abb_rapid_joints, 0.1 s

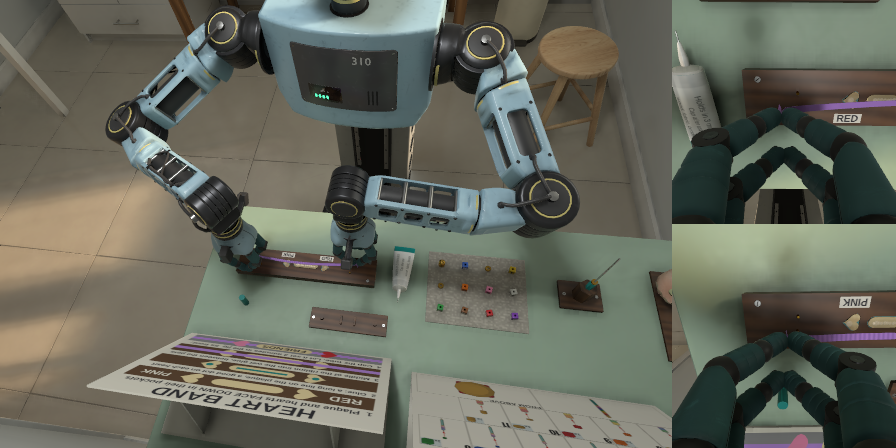R joints 58 47 -65 116 71 -100 -32, 414 -161 65, 0 0 -100, -10 100 0, 0, tips 18 -4 132, 19 10 132, -19 5 132, -19 -6 132. L joints 70 33 -82 121 -107 96 2, 352 61 65, 1 0 -100, 10 -100 0, 0, tips 19 5 132, 19 -10 132, -19 -5 132, -19 6 132. Torso joints 635. Base. Camera 726 203 862, -46 -22 -86, -26 96 -10
T_ROB_R: MoveAbsJ [58.4,46.6,-65.4,116.3,70.8,-99.8,-32.2], vmax, fine, tool0;
T_ROB_R: g_MoveTo 0.0;
T_ROB_R: Set_thumb [18.4,-4.1,131.6];
T_ROB_R: Set_index [18.6,10.0,132.1];
T_ROB_R: Set_middle [-18.6,5.1,131.6];
T_ROB_R: Set_ring [-18.6,-5.8,131.7];
T_ROB_L: MoveAbsJ [69.6,33.1,-81.7,121.4,-106.7,96.2,1.8], vmax, fine, tool0;
T_ROB_L: g_MoveTo 0.0;
T_ROB_L: Set_thumb [18.6,5.1,131.7];
T_ROB_L: Set_index [18.6,-9.6,131.8];
T_ROB_L: Set_middle [-18.6,-5.4,131.7];
T_ROB_L: Set_ring [-18.6,5.6,131.5];
Set_torso [635.0];
Set_base [0.0,0.0,0.0];

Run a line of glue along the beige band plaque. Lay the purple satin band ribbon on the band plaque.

T_ROB_R: g_MoveTo 0.3;
T_ROB_R: Set_thumb [18.5,5.4,127.0];
T_ROB_R: Set_index [18.6,-6.0,124.9];
T_ROB_R: Set_middle [-18.6,-8.9,124.2];
T_ROB_R: Set_ring [-18.6,8.3,124.4];
T_ROB_L: Set_thumb [18.6,-5.5,126.8];
T_ROB_L: Set_index [18.6,6.0,124.9];
T_ROB_L: Set_middle [-18.6,9.9,124.3];
T_ROB_L: Set_ring [-18.6,-8.6,124.4];
Set_base [0.1,0.0,0.0];
